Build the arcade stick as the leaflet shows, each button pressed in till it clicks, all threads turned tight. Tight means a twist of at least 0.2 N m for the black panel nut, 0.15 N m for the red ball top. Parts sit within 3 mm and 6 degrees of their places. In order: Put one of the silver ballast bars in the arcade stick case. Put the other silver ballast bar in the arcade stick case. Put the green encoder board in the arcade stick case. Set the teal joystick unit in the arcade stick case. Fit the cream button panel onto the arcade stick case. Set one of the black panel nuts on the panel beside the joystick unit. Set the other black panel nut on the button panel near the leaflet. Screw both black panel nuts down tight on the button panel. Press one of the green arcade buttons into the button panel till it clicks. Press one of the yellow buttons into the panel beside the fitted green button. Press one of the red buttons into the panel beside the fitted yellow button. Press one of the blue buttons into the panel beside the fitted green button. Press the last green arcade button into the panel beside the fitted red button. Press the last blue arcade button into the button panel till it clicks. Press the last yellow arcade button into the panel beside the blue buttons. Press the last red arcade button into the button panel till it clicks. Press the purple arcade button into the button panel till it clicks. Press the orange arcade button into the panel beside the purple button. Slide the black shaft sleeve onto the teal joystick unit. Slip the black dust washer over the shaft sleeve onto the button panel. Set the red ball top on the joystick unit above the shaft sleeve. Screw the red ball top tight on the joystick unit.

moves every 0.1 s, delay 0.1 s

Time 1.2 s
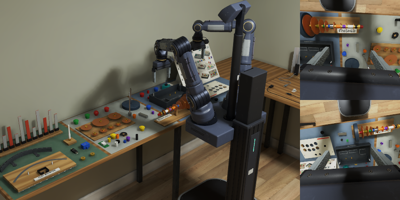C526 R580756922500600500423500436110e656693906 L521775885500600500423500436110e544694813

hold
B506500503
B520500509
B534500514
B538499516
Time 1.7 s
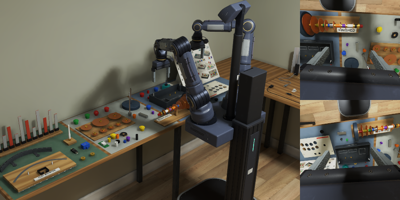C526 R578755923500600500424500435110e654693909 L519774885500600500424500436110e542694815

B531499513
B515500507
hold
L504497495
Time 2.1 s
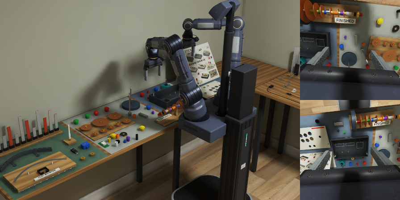C526 R565756933501600499426500433110e643693920 L507775893501600500426500433110e535694822

hold
hold
hold
R501499499
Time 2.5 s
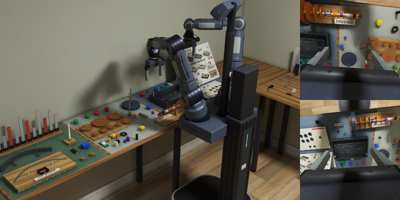C526 R566756932500600500426500433110e643693920 L508775892500600500426500433110e535694821

hold
hold
hold
R510498501500496500500 L492498501
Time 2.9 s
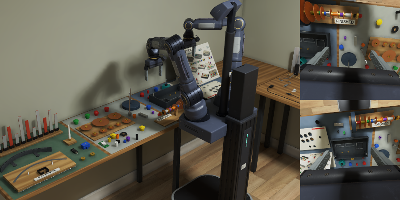C526 R566756932500600500426500433110e643693920 L508774892500600500426500433110e535694821

R520498502500491500460 L482500502500499500460
R528508503500487500460 L476515503500498500460
R530520504500484500460 L474532503500497500460
R526528504500482500500 L477545503500497500500
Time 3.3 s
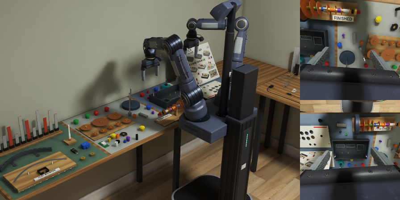C526 R573757933500600500435500424110e650693918 L502777893500600500427500432110e533695825

R521531503500482500460 L482550502500497501460
R517532502500482500460 L488552500501497501460
R514532501500482500463 L493552500501497501472
R511532500500482500500 L495552500500497500500
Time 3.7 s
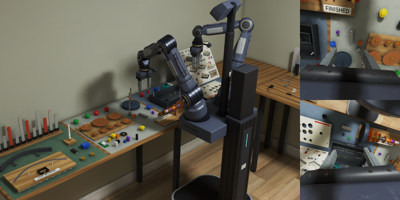C526 R582770934500600500458500409070e656694916 L493798894500600500430500428070e525699835

R509533501500481500500 L496554500500497500500
R508533501500481500500 L498553500501497501500
R507532500501482500500 L500548500501497501500
R506532500501482500500 L500539499
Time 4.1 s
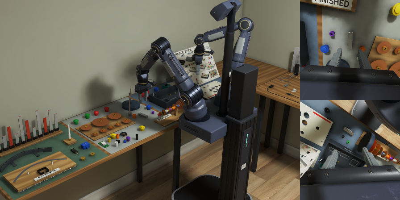C526 R586785935500600499484499401059e655694917 L491822894500600500434500425042e517706846

R505532500500481500500 L500528499
R505532500500481500500 L501514499500500500500
R504533500500482501500
R503533499500482501500
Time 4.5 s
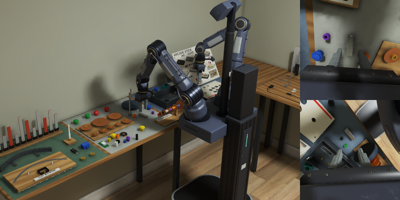C526 R588799935501600500513500401041e649694920 L491835894500600500435500424042e512713853

R503534499500482500500
R503536500500482500500
R503538500500482500500
R502540500501482500500
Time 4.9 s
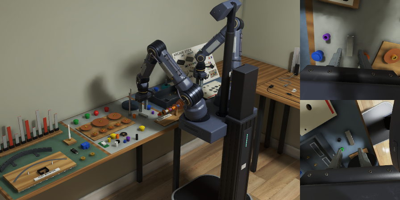C526 R589815935500600499539499408041e639696928 L491835894500600500435500424042e512712853

R501539500501483501500
R501533499500487501500
R501524499500492500500
R501512499
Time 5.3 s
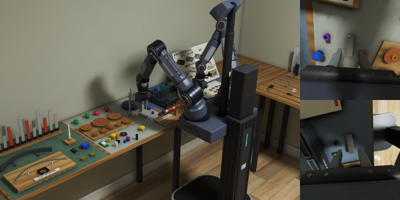C526 R590832935500600500561500420041e624702937 L491835894500600500435500424042e512712853

hold
R501499499
hold
hold
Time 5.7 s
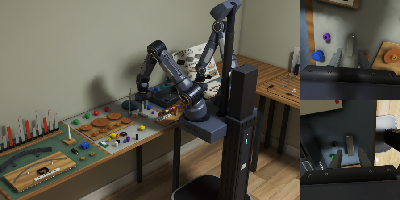C526 R590835935500600500563500422041e620704938 L491834894500600500435500424042e512712853

hold
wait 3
R501511500 L501510499
R502521500 L501520499500499500500
R501522500 L500523500
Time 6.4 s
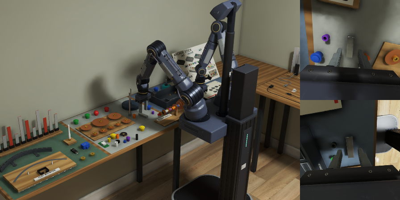C526 R590838935500600500563500422041e618705939 L491838894500600500435500424042e512713854

R501518499 L500518500
R501510499 L501510499
R501503499
R501499499501499501500
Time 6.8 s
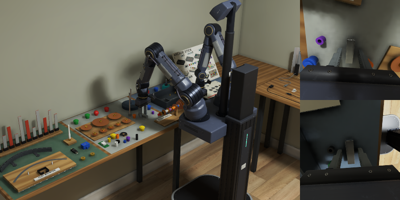C526 R590844935500600500563500422041e607709939 L491844894500600500435500424042e509718858

hold
R501500499500500500500
R500500500500500500474 L501499500500500500473
R500500500500500500500
